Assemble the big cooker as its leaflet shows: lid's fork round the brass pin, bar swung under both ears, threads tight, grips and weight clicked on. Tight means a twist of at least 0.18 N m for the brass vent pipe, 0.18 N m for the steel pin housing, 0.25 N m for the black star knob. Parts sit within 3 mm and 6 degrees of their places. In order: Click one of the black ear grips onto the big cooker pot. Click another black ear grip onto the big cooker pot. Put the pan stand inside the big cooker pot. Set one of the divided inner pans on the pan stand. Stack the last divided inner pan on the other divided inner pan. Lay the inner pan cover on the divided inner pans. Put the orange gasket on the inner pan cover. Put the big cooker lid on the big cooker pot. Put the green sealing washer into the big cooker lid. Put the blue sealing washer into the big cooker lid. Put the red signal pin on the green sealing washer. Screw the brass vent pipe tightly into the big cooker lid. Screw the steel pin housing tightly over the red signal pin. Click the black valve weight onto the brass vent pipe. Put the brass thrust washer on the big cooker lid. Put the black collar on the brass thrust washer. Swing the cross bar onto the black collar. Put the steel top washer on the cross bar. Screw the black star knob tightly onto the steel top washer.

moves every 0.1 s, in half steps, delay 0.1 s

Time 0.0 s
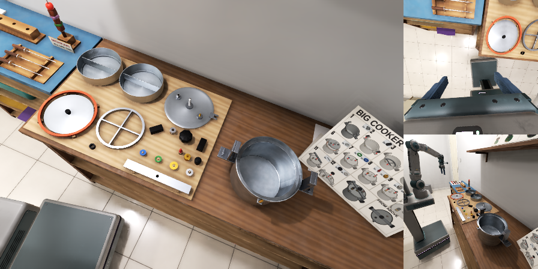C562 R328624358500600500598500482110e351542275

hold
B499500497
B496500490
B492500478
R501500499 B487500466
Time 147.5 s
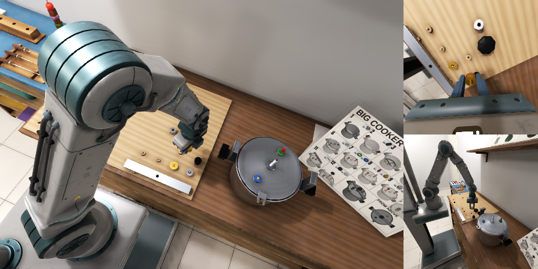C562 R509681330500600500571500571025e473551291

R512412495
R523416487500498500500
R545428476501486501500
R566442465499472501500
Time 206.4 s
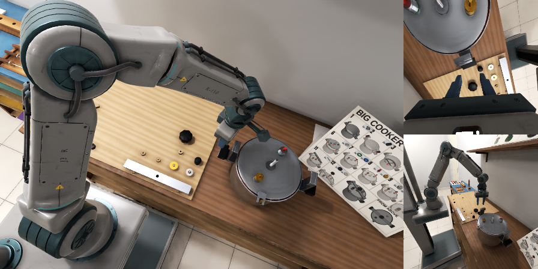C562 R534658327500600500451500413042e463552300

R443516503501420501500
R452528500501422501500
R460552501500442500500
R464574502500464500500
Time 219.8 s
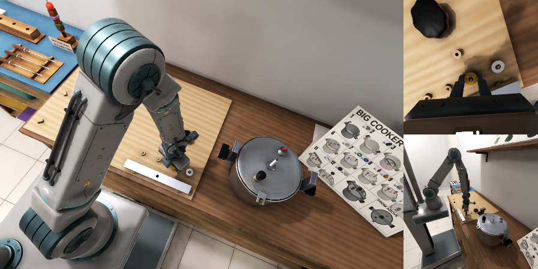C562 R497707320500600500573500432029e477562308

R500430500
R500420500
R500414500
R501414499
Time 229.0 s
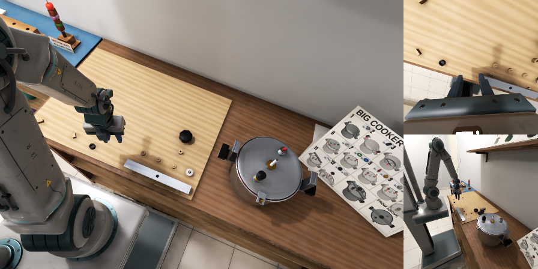C562 R437685334500600500600500510037e437547295

R400532517500472500500
R414538515501476501500
R434542511501482501500
R460540506
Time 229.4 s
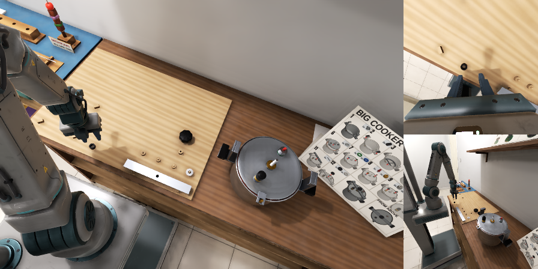C562 R419693337501600500596499527037e427552305

R483530505
R496516501
hold
hold
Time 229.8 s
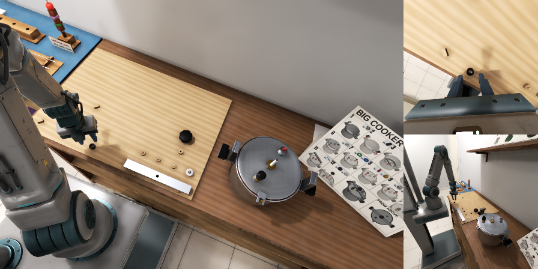C562 R416697337500600500596500528037e425555310

hold
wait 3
R501516499
R500532497
R499544499
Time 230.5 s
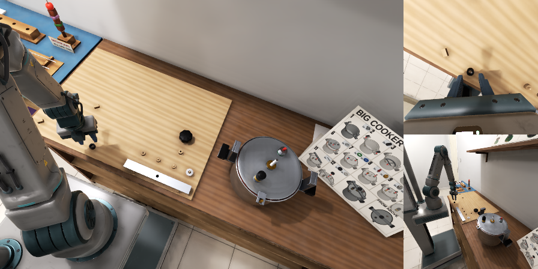C562 R417699337500600500596500528037e424557313

R499546499500498500500
R501538499
R500526500
R500512500
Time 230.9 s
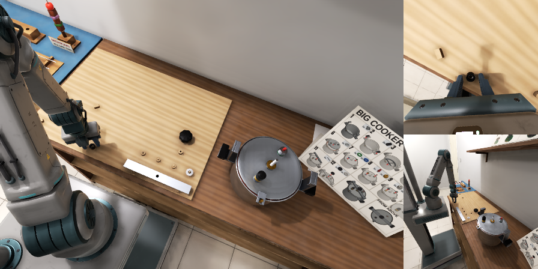C562 R416708337500600500596500529037e422563320

hold
hold
R501500499500500500463
R500500500
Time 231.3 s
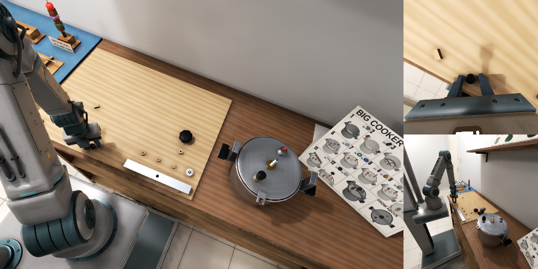C562 R416708337500600500596500529034e421563321

hold
hold
hold
hold
R500476500
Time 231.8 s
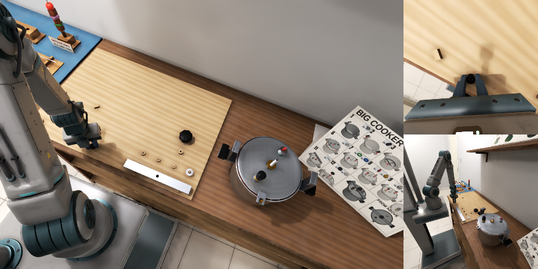C562 R416709337500600500596500529021e421563321

R504454499
R520440495500502500500
R541440492500506500500
R569448490500518500500
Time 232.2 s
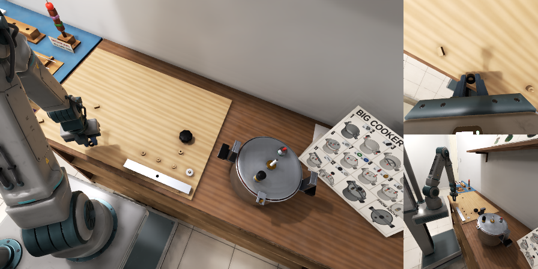C562 R420697336500600500596500527021e428555310

R591458485500528500500
R600466483500532500500
R600468483500530500500
R600468483500528500500
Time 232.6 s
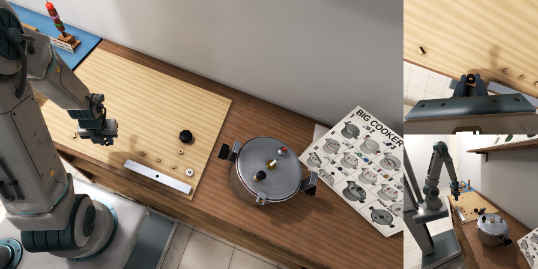C562 R440689333500600501600500506021e440549300

R601468484499526499500
R601468484499526499500
R601468484500528500500
R600468483500528500500
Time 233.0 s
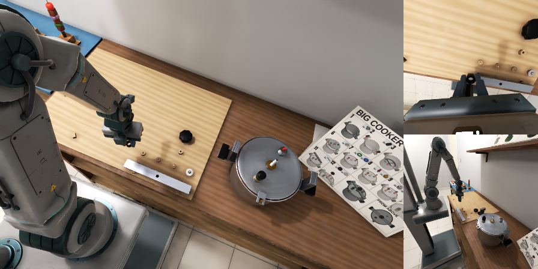C562 R462682330500600500599500486021e448546291

R601468484499526499500
R600468486499526499500
R600468486500528500500
R601468484500528500500
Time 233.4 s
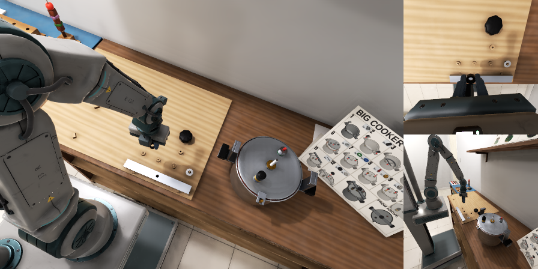C562 R483676327500600500594501467021e453545286

R601468484499528499500
R601468484499526499500e518504505
R601468484500526500500
R601468484500526500500
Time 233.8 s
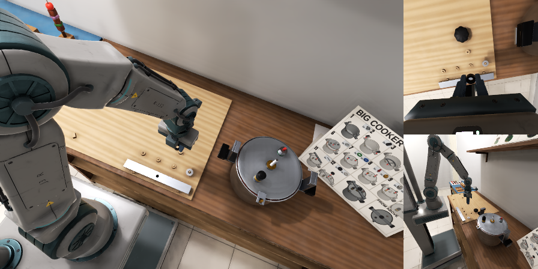C562 R505669323499600500586501449021e458545286

R603468483499528499500
R601468484499528499500
R601468484500528500500
R601468484501526499500
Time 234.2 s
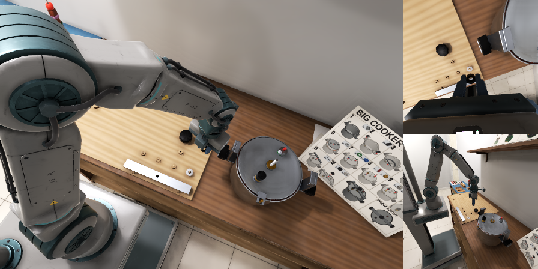C562 R526662320499600500574500433021e465548289

R601468484501526499500
R601468484499528499500
R603468486499528499500
R601468484500526500500
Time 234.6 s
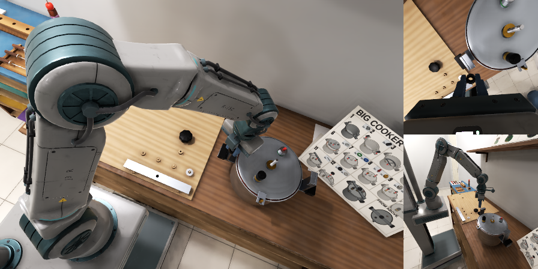C562 R548655317500600500559500420021e475553292

R600468483501526499500
R599470484501528499500
R593472487499528499500
R581480489500524500500
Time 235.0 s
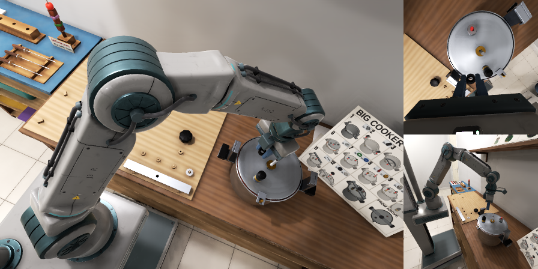C562 R568648313500600500542500409021e487561295

R564488491500518500500
R544498492
R526506496500504497500
hold
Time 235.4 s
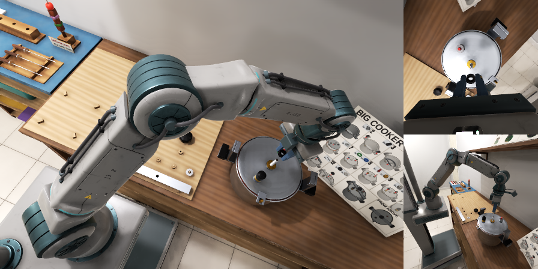C562 R579648312500600500534500406021e495566296

R501502499
R500500500
hold
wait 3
R500520500
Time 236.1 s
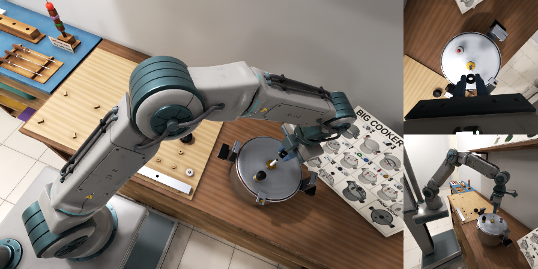C562 R579648312500600500534500406021e495566296

R500538500
R500548500
R500542500
R500532500
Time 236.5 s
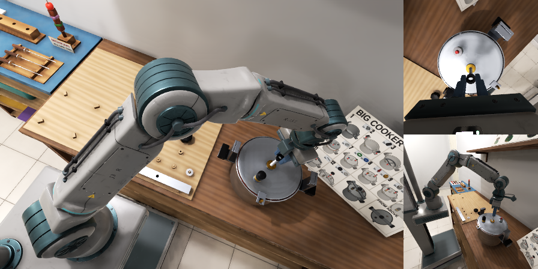C562 R579657312500600500534500406021e497569297

R500520500
R500510500
R500504500
hold
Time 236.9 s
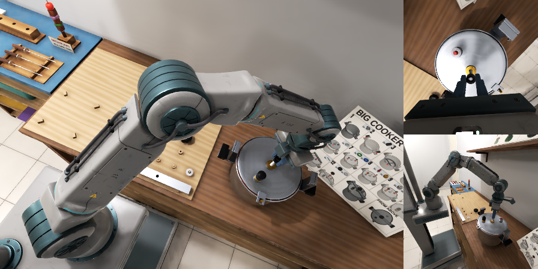C562 R579659312500600500534500406021e497569298

hold
R500516500
R500532500
R500542500
R500540500
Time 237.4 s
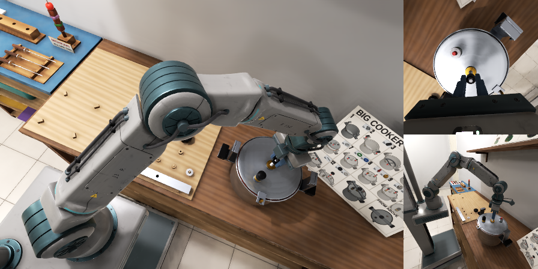C562 R579664312500600500534500406021e499571299

R500532500
R501520501
R500508500
hold
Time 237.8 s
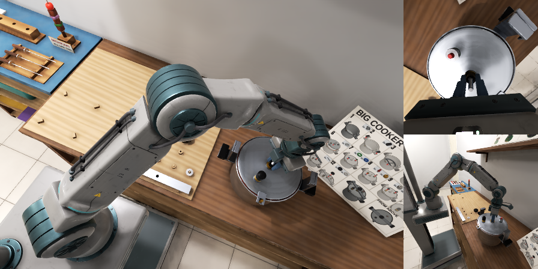C562 R579669312500600500534500406021e500573299

hold
R500502500500500500515
R500502500500500500513
hold
hold
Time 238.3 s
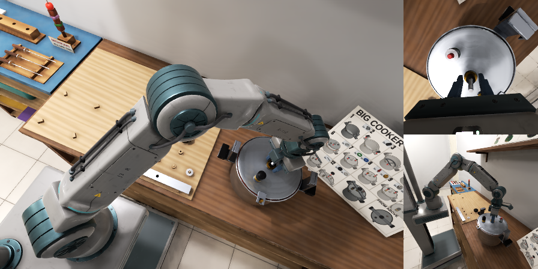C562 R579670312500600500534500406034e500573299

hold
hold
R500476500
R499448501
R492426500
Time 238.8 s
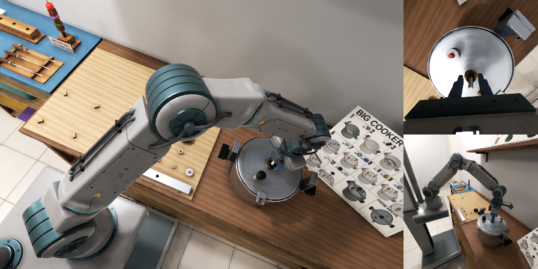C562 R579665312501600500534500406034e499571298

R480420499500496500505
R462434499503478500500
R443458500504456499500
R423490502507436496500
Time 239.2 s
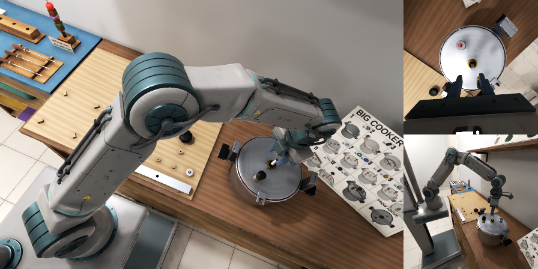C562 R572652312501600502549501413039e490562294

R409514501509426495503
R400528499509424495500
R397534499507424493503
R395538500507424493500
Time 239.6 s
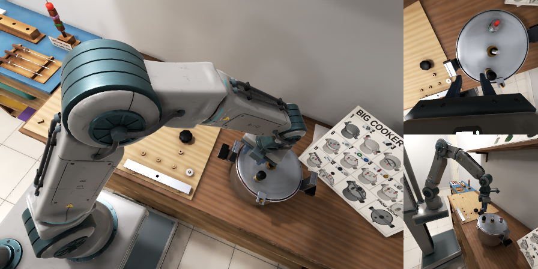C562 R552656312503600509587502451045e478552285

R395538500507424496500
R395536500509426498500
R395536500510426499500
R394538499510424502500
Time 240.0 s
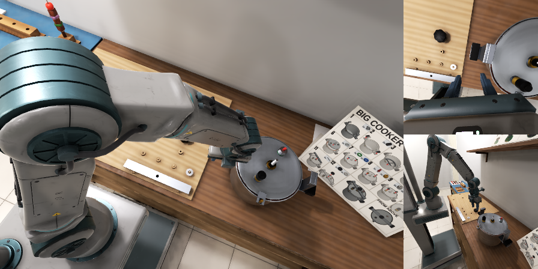C562 R529664312499599516600501503045e470547277

R393538497507424505504
R393538497508424506500
R391536498508424506497
R393538497508424506500
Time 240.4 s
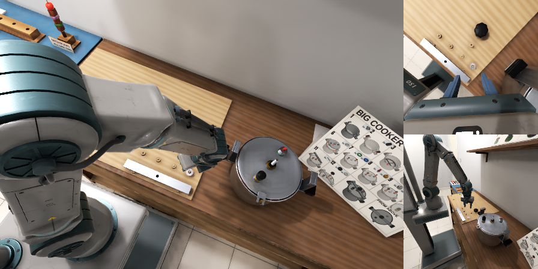C562 R507672311486598517583502555046e467545275

R397540496508422506500
R410546495510424508500
R424552496507432507500
R444564497504458504500
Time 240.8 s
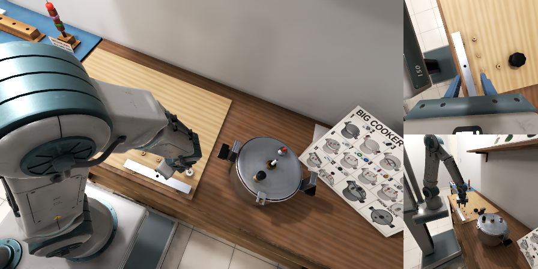C562 R487682310474596512543501590046e472547277

R460572498e563534535
R479560497e555534528
R492540500500500500500
R499518501
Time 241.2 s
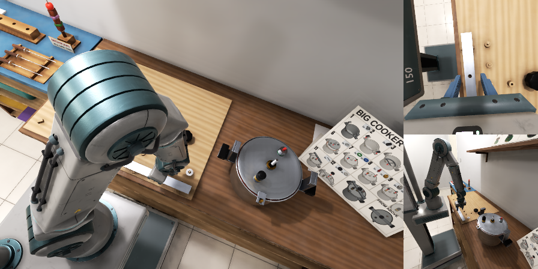C562 R482695310472596510536500593046e483554283

hold
hold
hold
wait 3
R499514496
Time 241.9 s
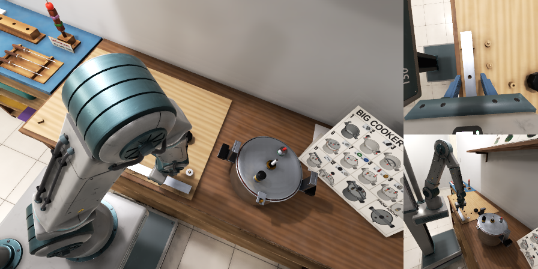C562 R482695310472596510536500593046e484554283

R499530493
R500542494
R500546497
R499538499
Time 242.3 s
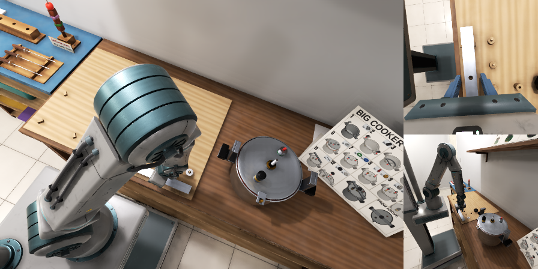C562 R482703309472595510536500593046e493561285

R500524500
hold
R500504500
hold
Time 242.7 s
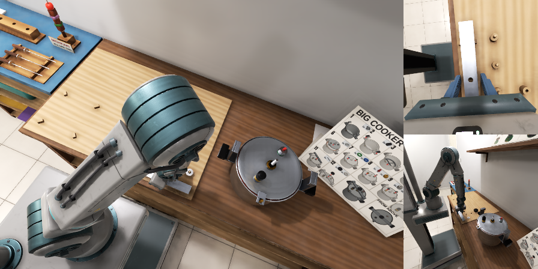C562 R482706309472596510536500593046e497564285

R500500500500500500460
R500498500500500500460
R500498500500500500466
hold
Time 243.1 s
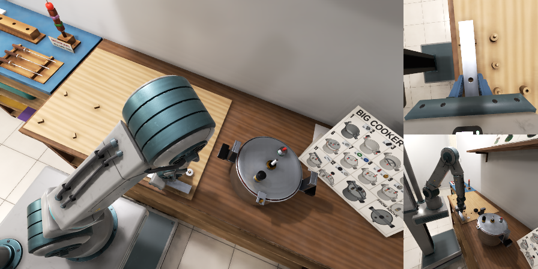C562 R482706309472596510536500593032e497564285

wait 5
R501498499
hold
hold
hold
R499474501
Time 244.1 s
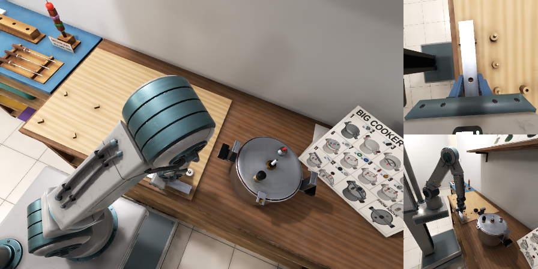C562 R482706309472596510536500593032e497564285

R500448500
R499424499
R500412500
R503406500
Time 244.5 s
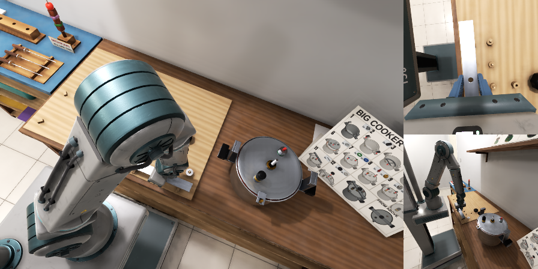C562 R482692309473596511536500593032e481552281

R508408500
R521420500500504500500
R532434503500512500500
R535454503500524500500
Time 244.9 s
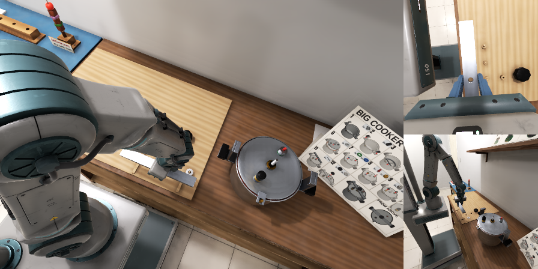C562 R486675309473596512540500592032e464544273

R534468505500534500500
R534478505500538500500
R538480503500540500500
R544482504500540500500
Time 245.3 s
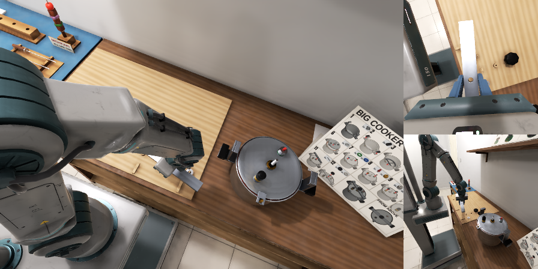C562 R493670310477596518563500578032e461543271

R545482502500540500500
R547484504500538500500
R547484504500538500500
R549484504500540500500
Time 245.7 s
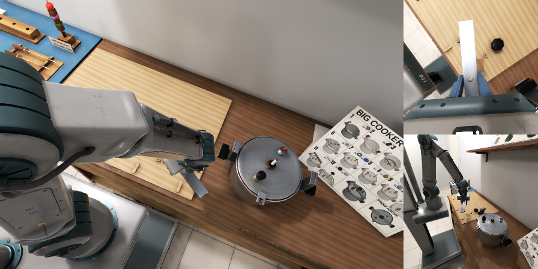C562 R503666311483596524582500557032e461543270

R551486503500540500500
R551486503500540500500
R551486503500538500500
R548484503500538500500
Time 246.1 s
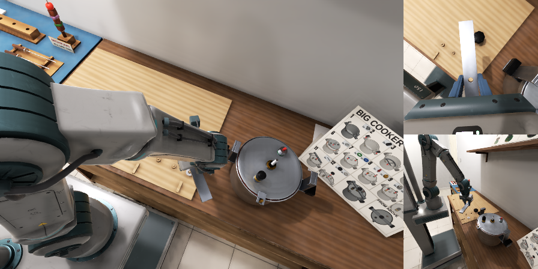C562 R514663311490596528595501531032e463544270

R548484503500540500500
R550484501500540500500
R551484503499538499500
R550486501499538499500
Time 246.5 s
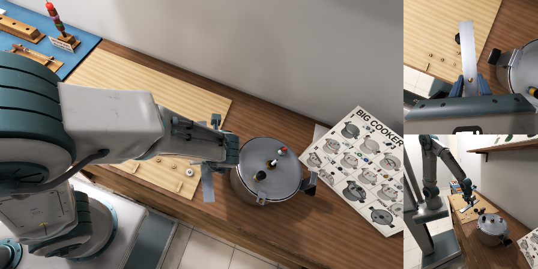C562 R524660312499596529600501502032e465544271

R550484501501540499500
R550484501501540499500
R550484501500538500500
R551486500500538500500
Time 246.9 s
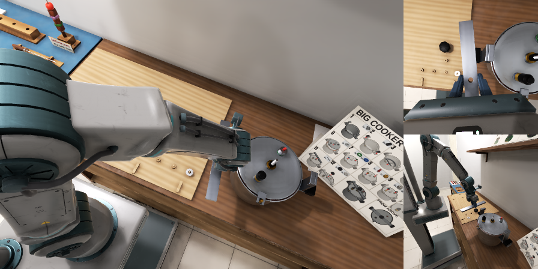C562 R534657312508596528596500473032e466545272

R551486500500540500500
R550484498500540500500
R548484500500540500500
R548484500500540500500
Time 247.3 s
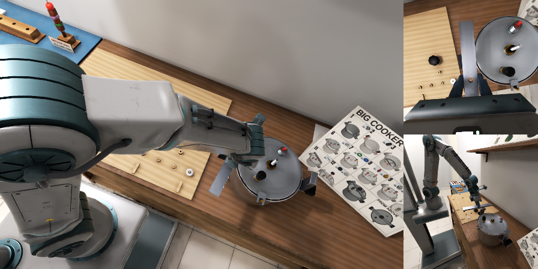C562 R545655312515596525584501446032e469546275

R548484500500538500500
R548484500500538500500
R548486500499540499500
R550484498499540499500
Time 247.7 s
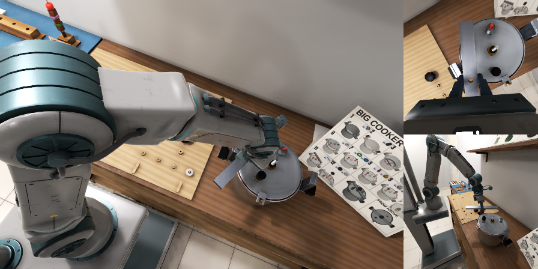C562 R555652312521596519566501424032e472548279

R548484500501540499500e512512532
R548484500501540499500e514512533
R545488500500538500500
R543488497500538500500
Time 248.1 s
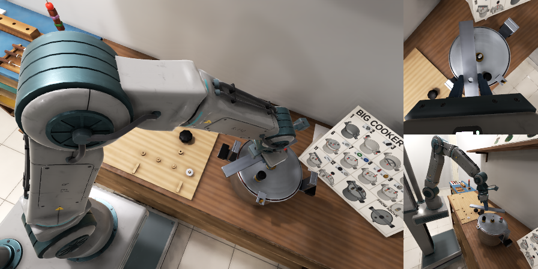C562 R565649312526596513541501409032e475550285

R538490498500540500500
R534492499499540499500
R534496499499538499500
R537502499500530500500
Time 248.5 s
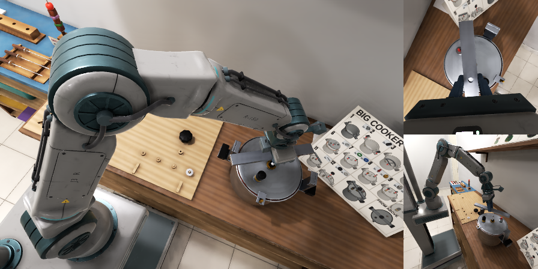C562 R573648312529596504513500401032e478554292

R540508499500522500500
R528516499
R513520499501504499500
R503512500
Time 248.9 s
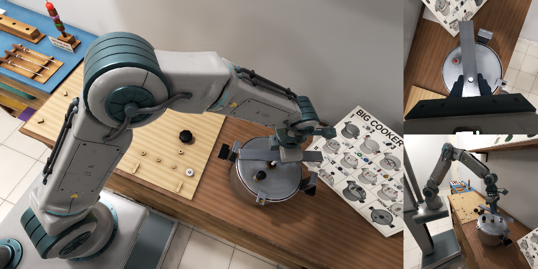C562 R579651312529596502503501400032e483558296

hold
R500498500
hold
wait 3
R500508500
